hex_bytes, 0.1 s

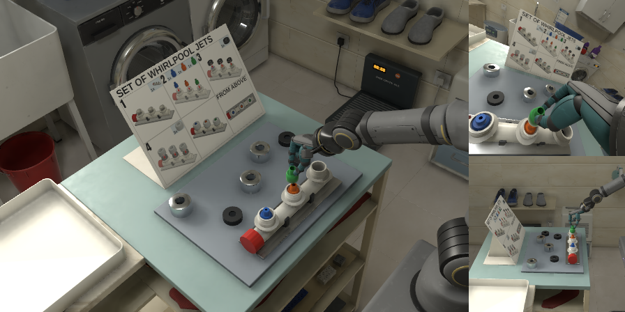R 87 833 799, -29 95 -12, -36 0 93, 5, tips 13 24 104, 13 48 106, 5 37 55. Base. Camera 1849, -4 70 71, 100 6 0

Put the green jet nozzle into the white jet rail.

72C8827D57D07FA8A2FFF800800800800800800800800800800800800
